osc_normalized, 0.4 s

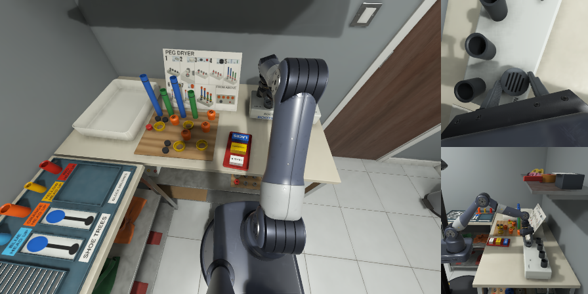R 668 -110 102, 15 -30 -94, -90 -43 0, 57. Base. Head 0 56. Camera 13 153 642, 56 0 -83, 0 -100 0

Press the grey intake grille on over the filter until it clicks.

[0.000, 0.000, 0.000, -0.005, -0.010, 0.001, -0.31, 0.000, 0.000, 0.000, 0.000, 0.000]
